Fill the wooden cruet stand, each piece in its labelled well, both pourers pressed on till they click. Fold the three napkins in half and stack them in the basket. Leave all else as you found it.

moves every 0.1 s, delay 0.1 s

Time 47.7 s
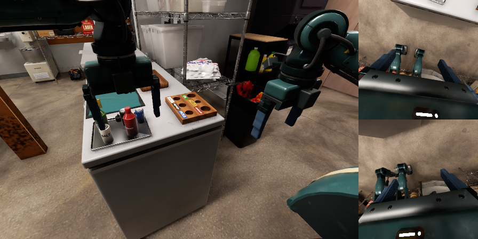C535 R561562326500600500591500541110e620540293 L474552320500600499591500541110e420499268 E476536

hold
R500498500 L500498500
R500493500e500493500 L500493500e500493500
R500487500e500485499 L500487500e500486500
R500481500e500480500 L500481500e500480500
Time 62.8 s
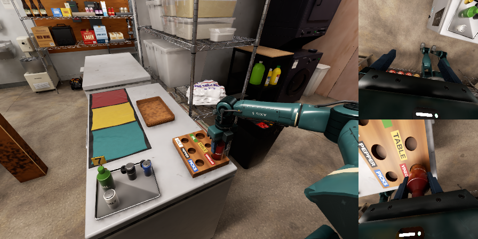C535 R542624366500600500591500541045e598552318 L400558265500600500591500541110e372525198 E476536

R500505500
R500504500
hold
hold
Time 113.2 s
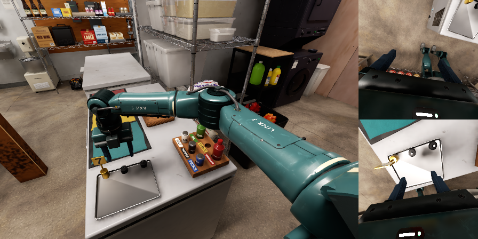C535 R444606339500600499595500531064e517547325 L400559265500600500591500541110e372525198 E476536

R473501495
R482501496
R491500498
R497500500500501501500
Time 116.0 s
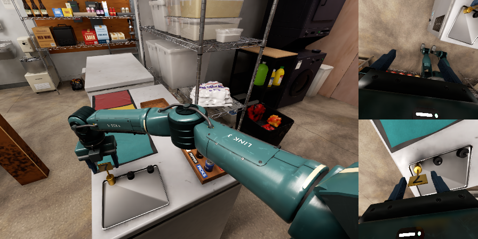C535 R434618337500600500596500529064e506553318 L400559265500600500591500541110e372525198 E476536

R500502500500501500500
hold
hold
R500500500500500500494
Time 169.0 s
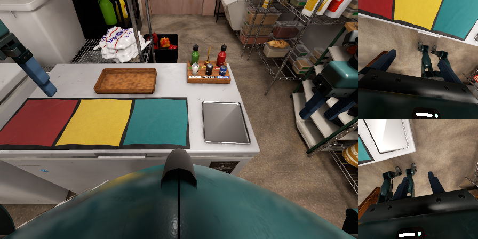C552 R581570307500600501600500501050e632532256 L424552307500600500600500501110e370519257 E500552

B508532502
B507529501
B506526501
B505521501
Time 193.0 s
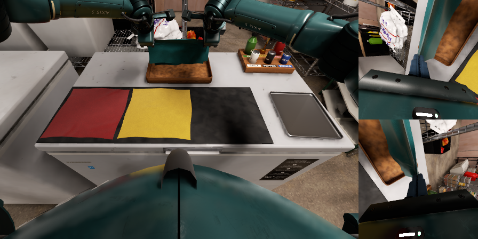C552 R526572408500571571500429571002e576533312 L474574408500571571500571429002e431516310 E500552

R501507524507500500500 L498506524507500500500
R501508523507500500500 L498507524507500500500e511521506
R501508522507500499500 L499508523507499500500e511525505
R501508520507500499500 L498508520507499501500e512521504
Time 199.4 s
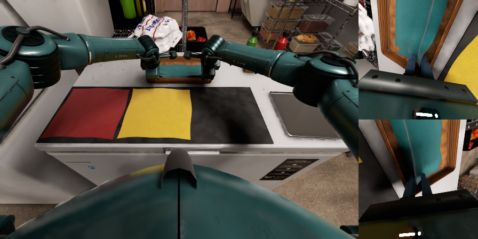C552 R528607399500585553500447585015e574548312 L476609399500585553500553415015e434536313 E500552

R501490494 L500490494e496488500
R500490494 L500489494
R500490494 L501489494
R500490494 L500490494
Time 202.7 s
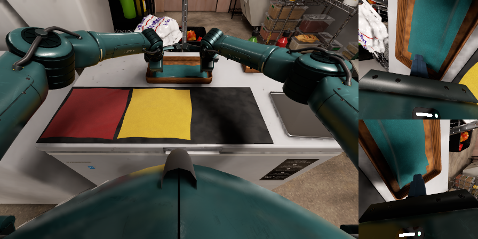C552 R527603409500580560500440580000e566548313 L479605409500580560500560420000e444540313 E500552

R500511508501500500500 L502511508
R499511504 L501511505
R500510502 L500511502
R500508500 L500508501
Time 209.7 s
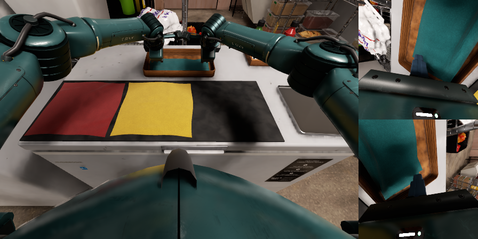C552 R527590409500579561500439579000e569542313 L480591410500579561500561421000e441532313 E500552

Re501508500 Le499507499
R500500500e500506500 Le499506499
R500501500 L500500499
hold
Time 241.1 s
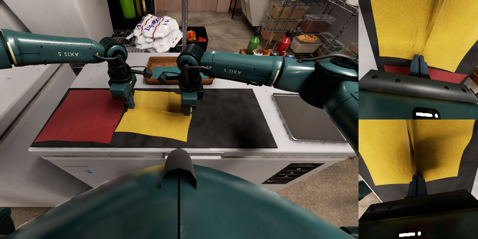C552 R508609342499600501502499600002e577549311 L456610350500600498489498401002e405528303 E500552

R500486500499501499500 L500486500
R500481500 L500481499501500500500
R500480500 L500480500
R500480501499501500500 L500480500500500500495
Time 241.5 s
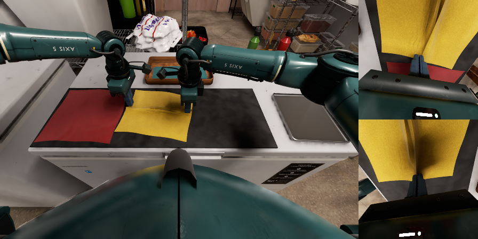C552 R508603342500600500503500600002e577545312 L455604350500600499489499401001e404525301 E500552

R500480501 L500480499500500500500e499487497
R500480502 L500480498
R500480502 L500480497500498500500
R500480503 L500481497500497500500
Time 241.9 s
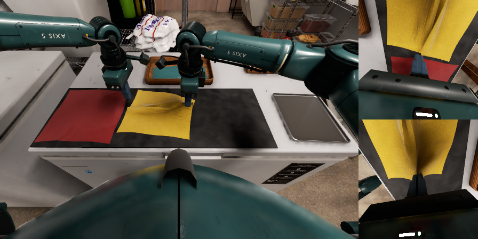C552 R508594342500600499504501600002e577541312 L455596350500600499489499401000e403520300 E500552

R500480503500499500500 L500481498501497500500
R501480503 L500480497501498500500
R501481504500499500500 L500480496500498500500
R500481504500499500500 L500480497500497500500
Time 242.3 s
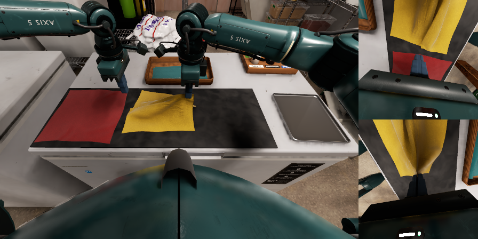C552 R508586344500600499503501600002e576537312 L455587349500600500493500400000e402516298 E500552

R500481503 L500481497500497500500
R500481503500499500500 L499481497500498500500
R500482503 L499483497500498500500
R500485503 L500485498500498500500
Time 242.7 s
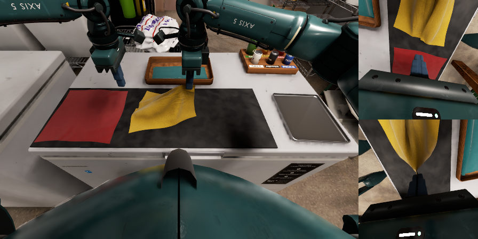C552 R508578345500600499501501600002e575533312 L455579348500600500497500400000e401513296 E500552

R500488503 L500489498
R500492501 L500492499500499500500
R500496500500499500500 L500496499
hold
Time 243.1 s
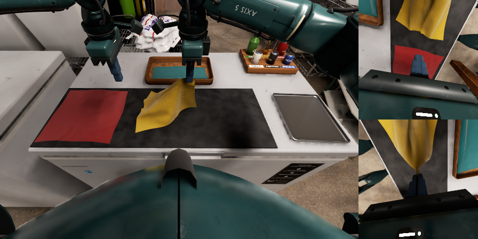C552 R508573346500600499501501600002e574531313 L455575347500600500499500400000e401511295 E500552

hold
hold
hold
hold
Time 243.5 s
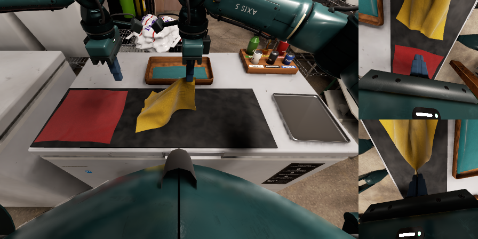C552 R508573346500600499500501600002e574531313 L455575347500600500499500400000e401511295 E500552

R501502500 L502503500500500500540
R502504500 L503506500
R504506500 L505509500500501500500
R505507500501500500500 L506511500
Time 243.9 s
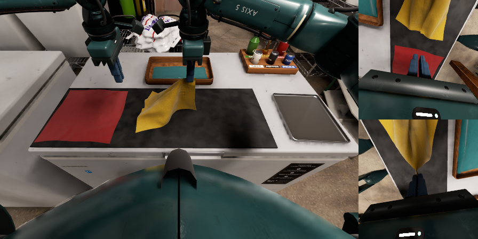C552 R509574346500600499500501600002e575532312 L456576347500600500499500400015e401512296 E500552

R505507500 L507513500499501500500
R505507500 L506513500
R505507501 L506513500
R505507500 L507512500500501499500
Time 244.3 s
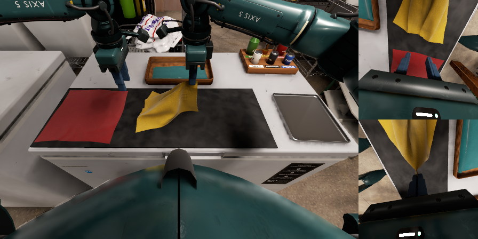C552 R511577346500600500501500600002e578533312 L459582347500600499498499400040e403514298 E500552

R505507500 L507513500
R505508500 L507513500500501500500
R505508500500501500500 L507512501
R505508500 L508512501500501500500
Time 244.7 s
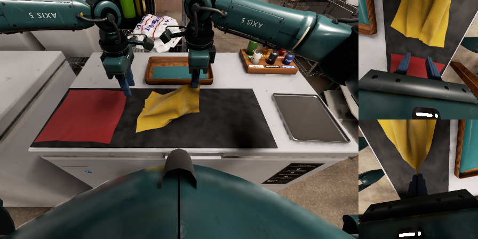C552 R513580346500600500501500600002e580535311 L462587347500600499496499400040e405517300 E500552

R505507500501500500500 L507512500
R504507500 L507512500
R504508500 L508512500
R504508500 L508512500
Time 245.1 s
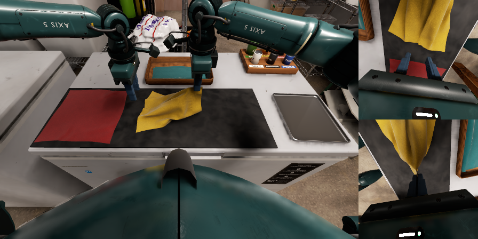C552 R515583346500600501501499600002e582537311 L465592347500600499496499400040e408519302 E500552

R505508500 L507512501e508502505
R505507500 L507512501
R504508500 L508512500
R504508500 L508512500
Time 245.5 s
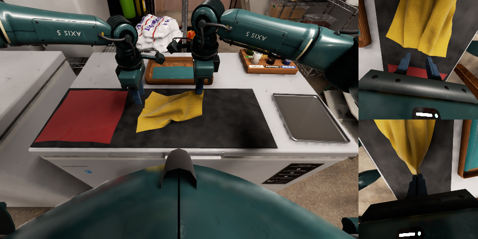C552 R517587346500600501501499600002e583538310 L468597347500600499496499400040e410521304 E500552

R504507500 L507510500
R503506500 L506509500
R502505500 L504507500
R502503500 L503505500
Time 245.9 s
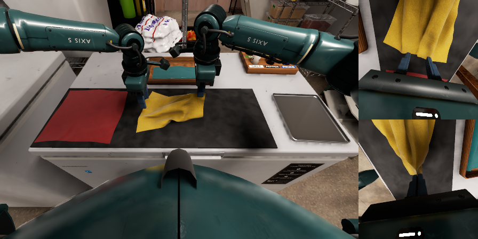C552 R518590346500600501501499600002e585540310 L471602347500600499496499400040e413523306 E500552

hold
hold
hold
hold
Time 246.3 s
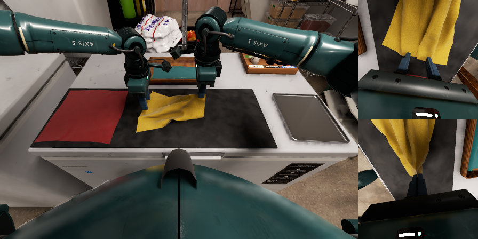C552 R519590346500600501501499600002e585540310 L471602347500600499496499400040e413523306 E500552

hold
L500502500499500500530
L500505500
L500509500
L500511500
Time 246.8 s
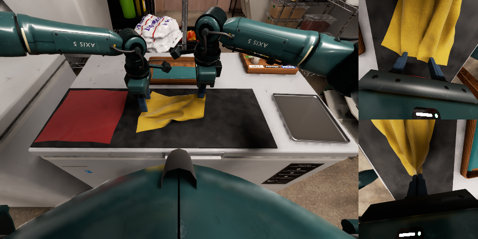C552 R519590346500600501501499600002e585540310 L471604347500600498496498400063e413524306 E500552

L500512500
L500512500
L500510500
L500509500
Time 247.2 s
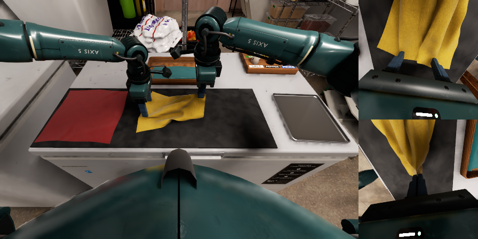C552 R519590346500600501501499600002e585540310 L471609347500600498496498400070e414526307 E500552

L500508499500500501500
L500507499
L500504500
R500501501
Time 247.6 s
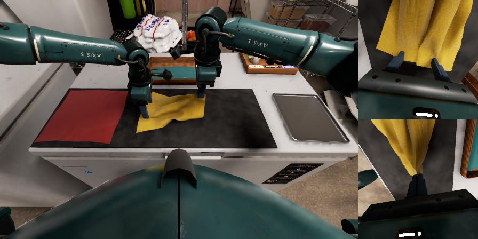C552 R519590346500600501501499600002e585540310 L472610347500600499496499400070e415527307 E500552

hold
hold
L500504500499500500520
hold
hold
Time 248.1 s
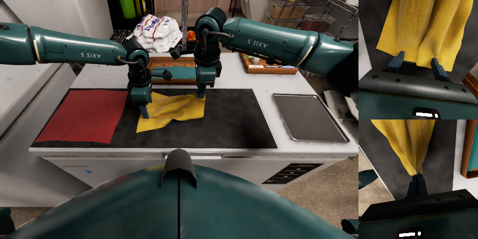C552 R519590346500600501501499600002e585540310 L472610347500600500496500400073e415527307 E500552

hold
L499504501
hold
hold
hold
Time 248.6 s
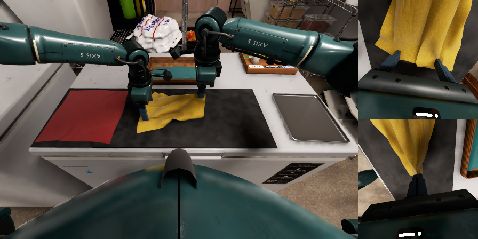C552 R519590346500600501501499600002e585540310 L472610347500600500496500400089e414527307 E500552

L499504501498500500521
hold
hold
hold
hold
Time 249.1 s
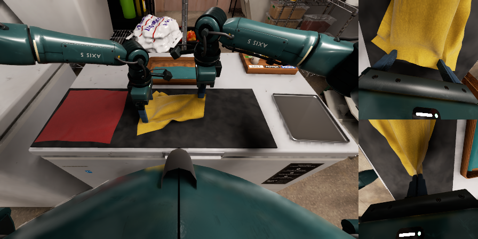C552 R519590346500600501501499600002e585540310 L472610347500600499496499400108e414527307 E500552

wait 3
L499499502
L499495502
L500491502
L500488501
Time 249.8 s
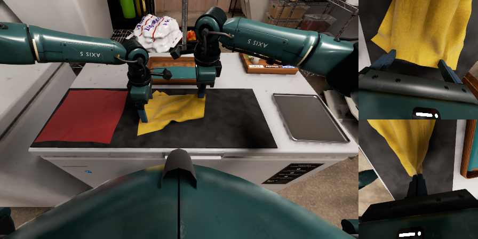C552 R519590346500600500501500600002e585540309 L471609347500600498496498400110e414526307 E500552

L500490501500501501500
L500493501
L500496501
hold
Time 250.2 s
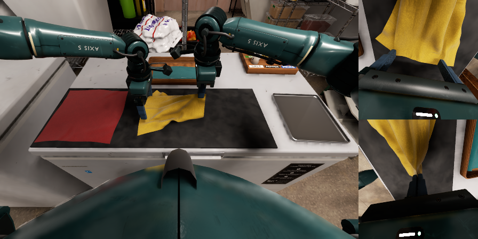C552 R519590346500600501501499600002e585540310 L471605348499600498495498400110e415525307 E500552

hold
hold
L501500502500500499460
L502500504500501499460
L502501505500501500460
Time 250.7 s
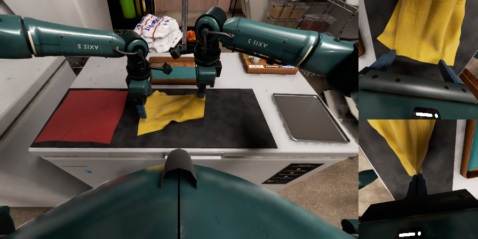C552 R519590346500600501501499600002e585540310 L472605348500600498495498400102e415525307 E500552

L502501505501501500460
L502501505501501500460
L502501504500501499460
L501500504500501499466
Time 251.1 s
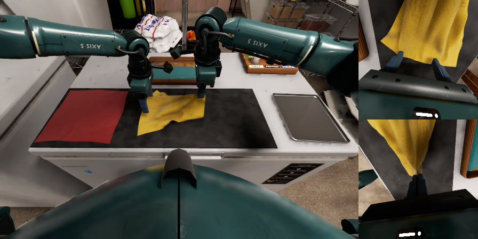C552 R519590346500600501501499600002e585540310 L473605350500600499493499400066e416526308 E500552

L501500503
L501500502
hold
hold
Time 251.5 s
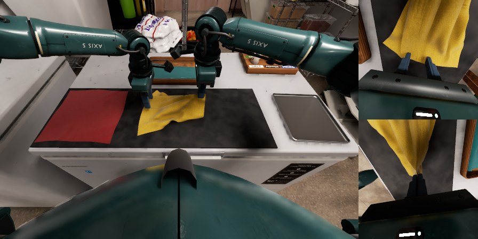C552 R519590346500600501501499600002e585540310 L473605352501600499492499400036e417526308 E500552

hold
L499502500
L499504500
L499506500500500501500
L500507500
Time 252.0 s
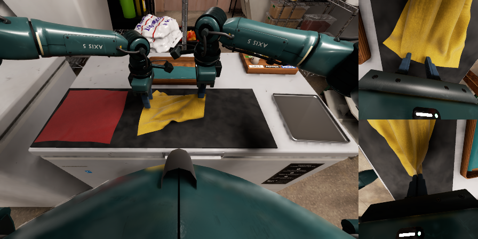C552 R519590346500600501501499600002e585540310 L473607352501600499492499400036e417527308 E500552

L500507499
L500507499
L500507500
L500506500
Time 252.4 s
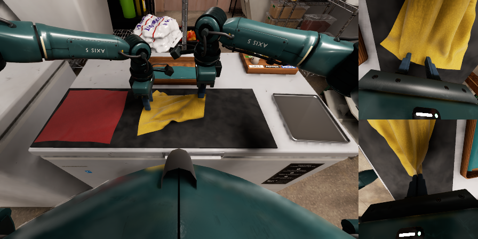C552 R519590346500600501501499600002e585540310 L473610351500600499492499400036e417528308 E500552

L500504500
L500503500
hold
hold
L500504500500500500490
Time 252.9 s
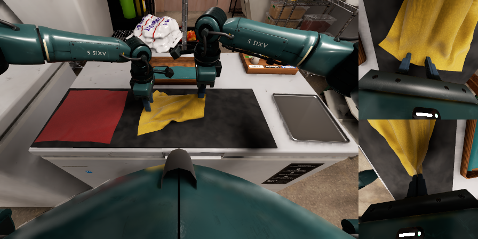C552 R519590346500600501501499600002e585540310 L473610352500600499492499400036e417529308 E500552

L500504500500500500490
L500503499499500500490
hold
hold
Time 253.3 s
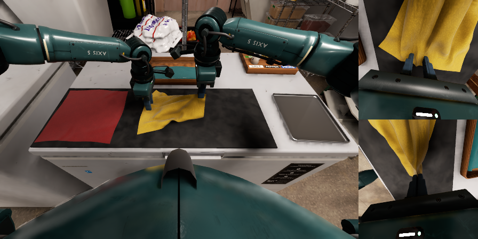C552 R519590346500600501501499600002e585540310 L473610352500600499492499400024e417529308 E500552

hold
hold
hold
L499503499500500500490
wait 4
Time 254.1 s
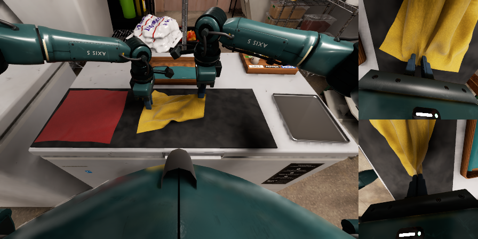C552 R519590346500600501501499600002e585540310 L473610351500600500492500400015e417529308 E500552

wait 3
L500503500499500500493
L500503500499500500493
L500503500500500500493
hold
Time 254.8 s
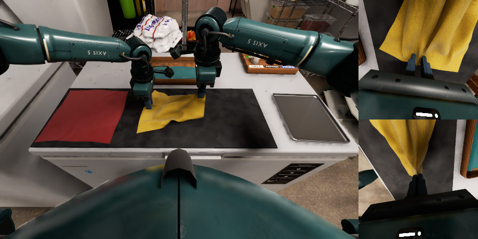C552 R519590346500600501501499600002e585540310 L473610351500600499492499400014e417529308 E500552

hold
L500503500499500500493
hold
L499503499500500500495
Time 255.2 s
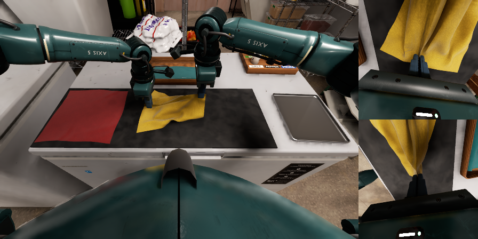C552 R519590346500600501501499600002e585540310 L473610352500600499492499400003e418529309 E500552

hold
hold
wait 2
R500500500 L499500498
L499497498
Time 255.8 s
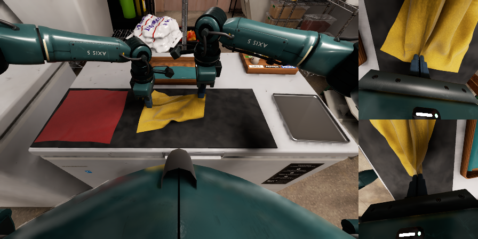C552 R519590346500600501501499600002e585540310 L473610352500600500492500400002e417528308 E500552

R501499500500501500500 L499492499
L500487499
R501499500 L500486499
R501500501499500500500 L500486499499499500500
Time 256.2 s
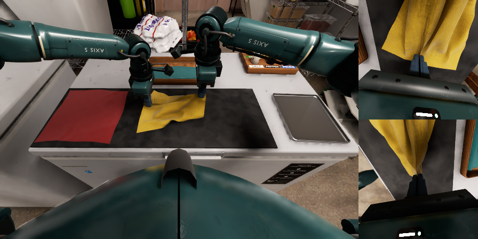C552 R519590346500600501502499600002e585540310 L473607351500600499492499400002e416526308 E500552

R501500501 L500487499
R501500500500501500500 L499489499
R501499500500501500500 L499492499
L500494500
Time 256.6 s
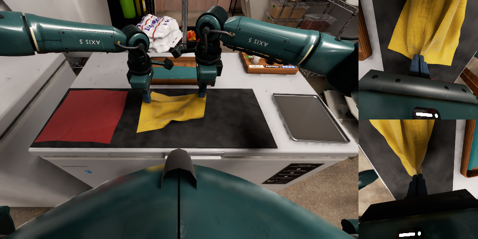C552 R519590346500600500503500600002e585540310 L472602350500600498493498400002e415524307 E500552

hold
hold
hold
R501498500 L500496499500499500500
R502495501 L500492499
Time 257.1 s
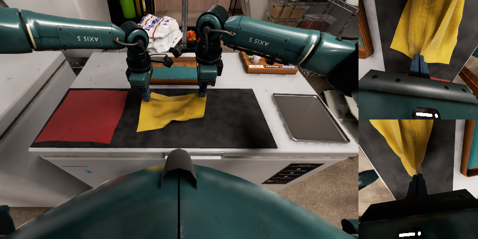C552 R520590347500600500503500600002e585539310 L472601350500600498493498400002e415523307 E500552

R504492503500499500500 L499487498501498500500
R505490503 L499484498
R505488503500499501500 L500482498500498500500e498487496
R504488503 L500482498500498500500
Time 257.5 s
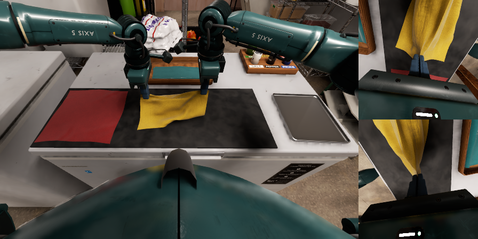C552 R521586347500600500502500600002e586538309 L472595350500600499496499400002e414520306 E500552

R504488503500499500500 L500482498500498500500
R503488502 L499482499500498500500
R502488502 L499482499501498500500
R501487502 L500482499501498500500
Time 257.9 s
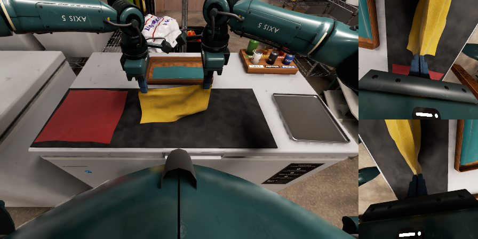C552 R523581349500600500501500600002e587535309 L472587349500600500499500400002e413515304 E500552

R500487501 L500482500
R500487501 L500482500
R500488501 L500482501
R500488501 L500482501
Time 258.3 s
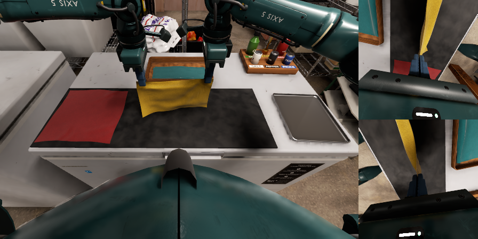C552 R523575349500600500501500600002e586532309 L472579349500600500500500400002e413512303 E500552

R500489501 L500484501
R500490501 L500487501
R500493501 L500490501
R500495501 L500493501
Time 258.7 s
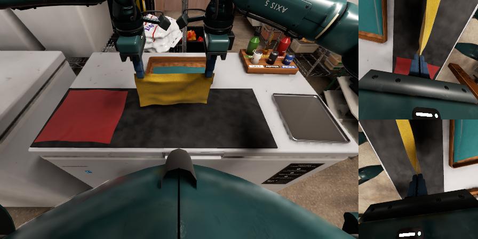C552 R523571350500600500501500600002e585531309 L472573350500600500500500400002e414510302 E500552

L500496500
hold
hold
hold
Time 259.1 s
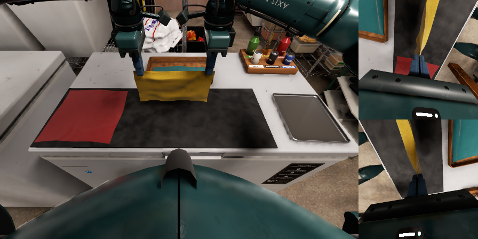C552 R523570350500600500501500600002e585530309 L472572350500600500500500400002e414509302 E500552

hold
hold
R502499505503499500500 L501499506502500500500
R504497511505499500500 L503497512504500500500
